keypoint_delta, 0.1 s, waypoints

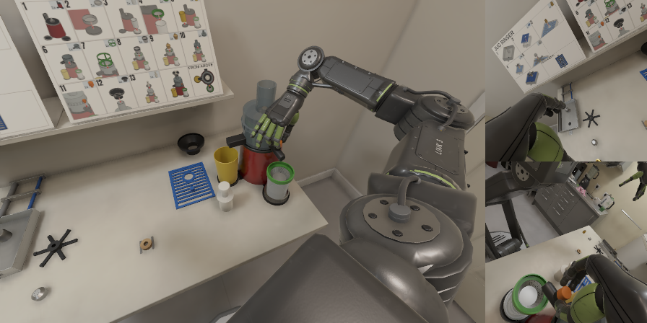R 113 380 454, -4 100 -5, -70 -7 -71, 22, tips 16 31 123, 23 67 123, 4 68 120, -13 115 119, -35 118 92. L -401 183 95, 0 100 0, 64 0 -77, 96, tips 15 12 123, 21 -106 124, 4 -106 125, -13 -107 122, -28 -104 102. Base. Head -40 46. Camera 606, 0 72 70, 100 0 0

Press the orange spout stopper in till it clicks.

R499499499513501512489499487t498486499i499505499m501505498r500500500l500500500 L500500500501499501499499500 B500500500 E502497
